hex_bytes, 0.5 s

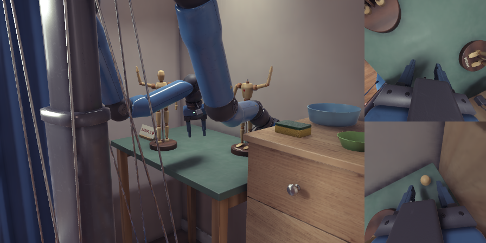R 411 410 1312, 66 71 25, 33 2 -94, 57. L 56 373 1373, 8 97 22, 100 -8 -3, 51. Base. Camera 474, 0 23 97, 100 2 0

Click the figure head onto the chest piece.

7E77FB8597D17DA7B3641800800800800800800753800800800
